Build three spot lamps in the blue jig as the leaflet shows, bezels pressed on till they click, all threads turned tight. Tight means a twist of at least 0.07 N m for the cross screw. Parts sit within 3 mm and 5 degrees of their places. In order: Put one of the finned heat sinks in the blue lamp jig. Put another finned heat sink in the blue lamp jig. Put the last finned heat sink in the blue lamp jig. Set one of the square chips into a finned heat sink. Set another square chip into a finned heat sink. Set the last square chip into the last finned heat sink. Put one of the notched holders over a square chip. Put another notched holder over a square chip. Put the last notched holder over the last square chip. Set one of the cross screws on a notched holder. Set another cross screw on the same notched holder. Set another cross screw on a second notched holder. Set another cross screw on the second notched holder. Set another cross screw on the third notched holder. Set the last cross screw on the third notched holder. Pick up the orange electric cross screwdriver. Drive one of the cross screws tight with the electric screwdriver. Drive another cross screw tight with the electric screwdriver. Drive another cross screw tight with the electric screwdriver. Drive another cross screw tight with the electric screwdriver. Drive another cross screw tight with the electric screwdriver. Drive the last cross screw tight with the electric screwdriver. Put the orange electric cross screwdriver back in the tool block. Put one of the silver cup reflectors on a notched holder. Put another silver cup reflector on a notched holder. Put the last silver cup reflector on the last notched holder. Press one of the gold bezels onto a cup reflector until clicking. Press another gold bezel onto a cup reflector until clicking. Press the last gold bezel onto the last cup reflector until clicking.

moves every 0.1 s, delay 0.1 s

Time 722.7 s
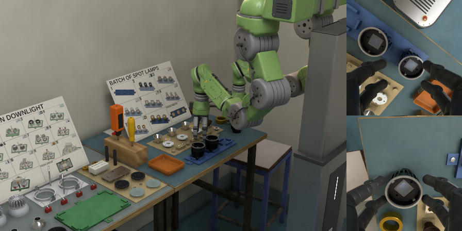C523 R575734785500600500433500426058t518463647i518537647m482537647r482463647e625668727 L528719719500600500486500401056t518536646i518464646m482465646r482536647e563669652

hold
hold
Rt500503500i500497500m500497500r500503500
Rt500508500i500491500m500491500r500509500
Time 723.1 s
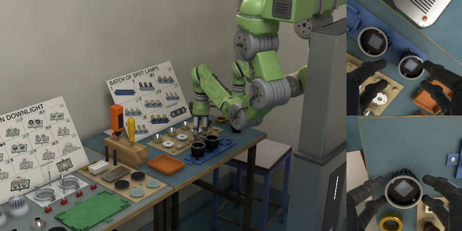C523 R575734785500600500433500426058t518463647i518537647m482537647r482463647e625668727 L528719719500600500486500401056t518536646i518464646m482465646r482536647e563669652

Rt500512500i500488500m500488500r500512500
Rt500505500i500495500m500495500r500505500
Rt500504499i500493498m500493498r500507498
Rt500509497i500486496m500486496r500514496
